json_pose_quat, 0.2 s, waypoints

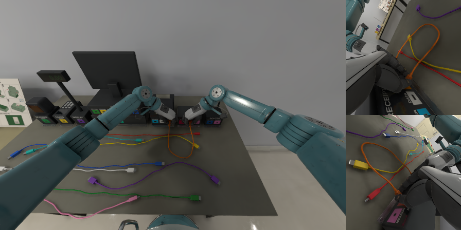R 547 -94 40, 16 2 -99, -18 98 -1, 5, tips 18 37 123, 21 58 125, 5 57 125. L 554 19 40, 23 -7 -97, 25 97 -1, 5, tips 18 -38 123, 22 -60 126, 5 -57 126. Base. Head 0 46. Camera 142 0 519, 70 0 -71, 0 -100 0
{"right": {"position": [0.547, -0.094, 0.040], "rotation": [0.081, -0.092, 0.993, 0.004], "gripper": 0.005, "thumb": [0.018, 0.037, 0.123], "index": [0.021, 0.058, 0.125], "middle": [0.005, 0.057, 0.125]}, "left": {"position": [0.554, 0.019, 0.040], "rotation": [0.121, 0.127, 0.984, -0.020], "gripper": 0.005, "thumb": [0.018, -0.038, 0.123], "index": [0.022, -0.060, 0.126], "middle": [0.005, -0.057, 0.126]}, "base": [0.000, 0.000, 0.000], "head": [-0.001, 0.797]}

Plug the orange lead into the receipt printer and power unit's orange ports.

{"right": {"position": [0.559, -0.098, 0.039], "rotation": [0.088, -0.086, 0.992, 0.002], "gripper": 0.000, "thumb": [0.017, 0.061, 0.113], "index": [0.020, 0.040, 0.118], "middle": [0.005, 0.046, 0.120]}, "left": {"position": [0.564, 0.022, 0.038], "rotation": [0.129, 0.122, 0.984, -0.018], "gripper": 0.000, "thumb": [0.017, -0.062, 0.113], "index": [0.020, -0.041, 0.118], "middle": [0.005, -0.045, 0.120]}, "head": [0.001, 0.797]}
